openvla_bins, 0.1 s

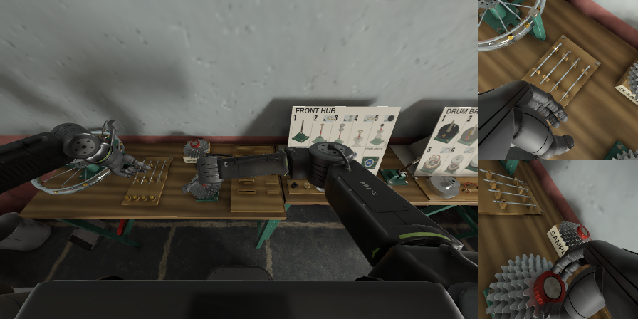R -132 73 606, 0 61 79, -47 -70 54, 34, tips 10 16 104, 21 63 105, 5 63 105, -8 36 47, -18 35 43. L -325 30 552, 70 38 60, 70 -19 -69, 18, tips 12 -24 105, 20 -54 105, 5 -55 105, -8 -34 56, -18 -32 50. Base. Head 0 52. Camera 1476, 0 -61 -79

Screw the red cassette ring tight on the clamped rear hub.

128 128 128 128 137 139 61 128 128 128 128 128 128 128 128 128 128 128 128 128 128 128 128 128 128 128 128 128 56 128 128 128 128 128 128 128 128 128 128 128 128 128 128 128 128 128 128 128 128
